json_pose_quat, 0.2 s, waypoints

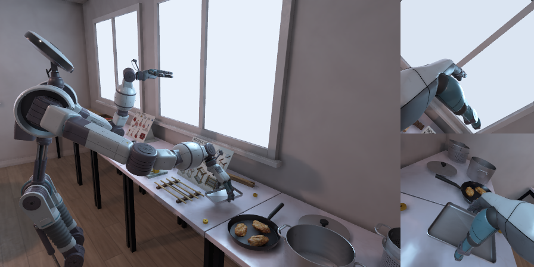R 863 -374 888, 17 5 -98, 11 -99 -3, 116, tips 21 -10 153, 30 125 154, 6 127 154. L 713 247 1509, 76 -64 -9, -65 -76 -3, 119, tips 21 13 152, 30 -130 154, 6 -130 154. Base. Camera 201 -1510 1577, 39 88 -26, 92 -40 3
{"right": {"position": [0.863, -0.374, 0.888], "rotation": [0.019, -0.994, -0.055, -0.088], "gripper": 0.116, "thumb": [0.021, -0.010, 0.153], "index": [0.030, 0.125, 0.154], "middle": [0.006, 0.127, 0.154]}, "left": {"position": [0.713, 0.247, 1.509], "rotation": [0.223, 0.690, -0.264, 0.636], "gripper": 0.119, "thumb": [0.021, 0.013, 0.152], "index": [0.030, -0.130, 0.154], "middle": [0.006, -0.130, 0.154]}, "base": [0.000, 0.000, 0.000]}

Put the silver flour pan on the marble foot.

{"right": {"position": [0.846, -0.352, 0.912], "rotation": [0.011, -0.996, 0.029, -0.084], "gripper": 0.101, "thumb": [0.023, 0.023, 0.158], "index": [0.029, 0.099, 0.158], "middle": [0.006, 0.121, 0.155]}, "left": {"position": [0.714, 0.248, 1.508], "rotation": [0.224, 0.691, -0.264, 0.635]}}
